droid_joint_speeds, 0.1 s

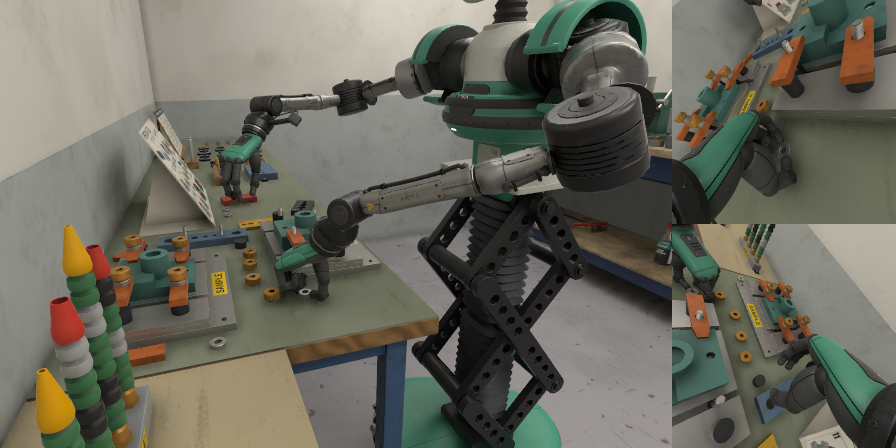R joints 65 53 -68 92 78 -50 -6, 561 -180 131, 4 3 -100, 75 65 6, 38, tips 15 20 124, 24 73 125, 6 74 125, -10 40 66, -22 39 60. L joints 67 47 -93 93 70 -32 1, 496 113 -5, 1 -1 -100, -66 75 -1, 10, tips 18 -29 106, 18 -64 107, 6 -44 68, -9 -40 61, -21 -40 55. Torso joints 344. Base. Camera 650 775 381, -29 -90 -33, -95 32 -1

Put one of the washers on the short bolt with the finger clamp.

[-0.03, -0.10, -0.03, -0.10, -0.13, 0.06, 0.11, 0.61, 0.000, 0.000, 0.000, 0.000, 0.000, 0.000, 0.000, 0.000, 0.000, 0.000, 0.000, 0.000, 0.000, 0.000, 0.000, 0.05, 0.05, 0.04, 0.09, 0.01, -0.06, 0.03, 1.00, 0.000, 0.000, 0.000, 0.000, 0.000, 0.000, 0.000, 0.000, -0.015, 0.000, -0.005, -0.016, 0.000, -0.003, -0.010, 0.000, 0.000, 0.000, 0.00]
